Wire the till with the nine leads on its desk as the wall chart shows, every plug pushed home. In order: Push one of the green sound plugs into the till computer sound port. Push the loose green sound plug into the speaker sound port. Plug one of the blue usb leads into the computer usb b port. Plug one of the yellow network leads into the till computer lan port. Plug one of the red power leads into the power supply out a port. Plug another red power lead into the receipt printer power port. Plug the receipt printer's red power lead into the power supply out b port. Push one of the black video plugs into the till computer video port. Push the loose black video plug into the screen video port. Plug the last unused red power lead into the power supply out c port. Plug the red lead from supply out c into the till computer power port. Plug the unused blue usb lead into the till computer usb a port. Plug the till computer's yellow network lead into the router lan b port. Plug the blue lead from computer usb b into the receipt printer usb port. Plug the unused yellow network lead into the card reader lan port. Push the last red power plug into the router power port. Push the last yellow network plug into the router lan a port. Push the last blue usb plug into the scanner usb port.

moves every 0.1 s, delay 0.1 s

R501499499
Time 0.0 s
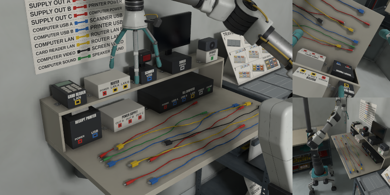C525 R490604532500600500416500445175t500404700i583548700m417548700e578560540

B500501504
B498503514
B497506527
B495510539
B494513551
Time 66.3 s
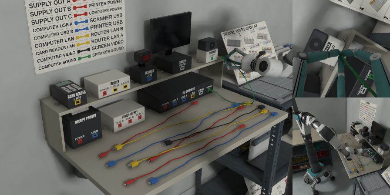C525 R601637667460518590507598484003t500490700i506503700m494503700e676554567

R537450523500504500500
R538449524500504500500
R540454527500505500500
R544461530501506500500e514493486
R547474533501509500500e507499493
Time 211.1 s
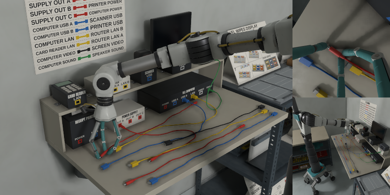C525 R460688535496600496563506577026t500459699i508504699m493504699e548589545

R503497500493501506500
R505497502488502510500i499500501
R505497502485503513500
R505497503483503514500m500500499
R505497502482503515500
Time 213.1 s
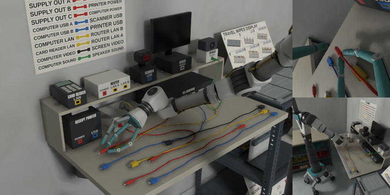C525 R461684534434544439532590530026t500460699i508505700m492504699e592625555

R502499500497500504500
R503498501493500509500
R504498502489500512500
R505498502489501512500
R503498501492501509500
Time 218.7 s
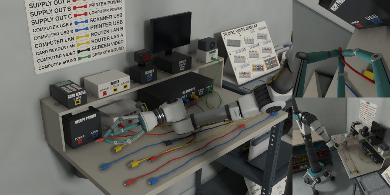C525 R460675538407524472523597507003t500491699i506504700m493504700e615640543

R488499490500523501500
R488500490500523500500
R488500490500523500500
R488499490500522500500
R489499490500522501500
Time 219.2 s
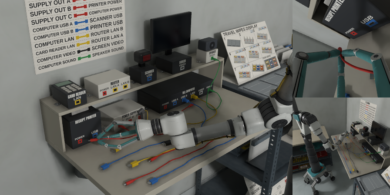C525 R454675536403523505523597499003t500491699i506504700m493504700e613649527

R490498491500523501500e482521430
R491499492500523501500e478517425
R491499492501523500500e474510429
R492501493501523500500e471503438
R491500492500523500500
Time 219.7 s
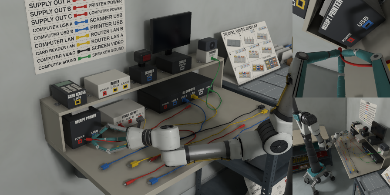C525 R450675535409522534521597492003t500491699i506504700m493504700e606655502

R491499493500523501500
R490498493500522501500
R491498493501521501500
R492498493501519500500
R493498494500515500500
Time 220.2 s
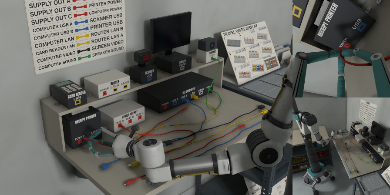C525 R447675534427521565516598486003t500491699i506504700m493504700e587651483

R495498496500511500500
R498498498500507500500
hold
hold
hold
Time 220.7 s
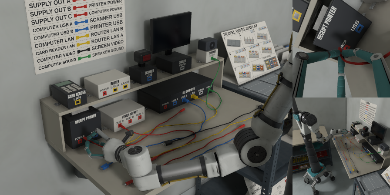C525 R446675534436521574514598484003t500491699i506504700m493504700e581648480

R500499499
hold
Re499501512
Re499501525
Re497500535
Re495498538
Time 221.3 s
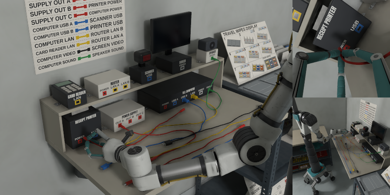C525 R445675534436521574514598484003t500491699i506504700m493504700e581649484

Re494495538
Re492493538
Re490491537
Re489489536
R500499498e487487535
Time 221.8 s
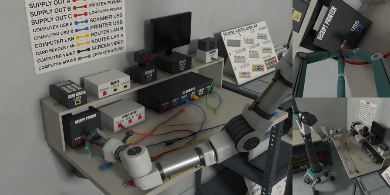C525 R445675534436521574514598484003t500491699i506504700m493504700e577646504

Re486484534
Re484482532
Re483479531
Re482478529
Re481476527
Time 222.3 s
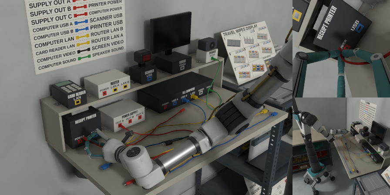C525 R445675534436521574513598484003t500491699i506504700m493504700e570638518

Re481475524
Re480474522
R501499499e479472519
Re478471517
Re476469514
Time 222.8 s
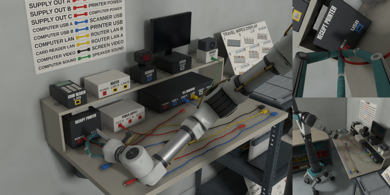C525 R445675534436521574513598484003t500491699i506504700m493504700e563629526

Re476468511
Re475467508
Re480472505
hold
R501499499
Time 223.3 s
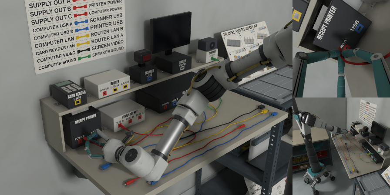C525 R445675534436520574513598484003t500491699i506504700m493504700e553616530

R501499499
hold
hold
R500507499
R500514499
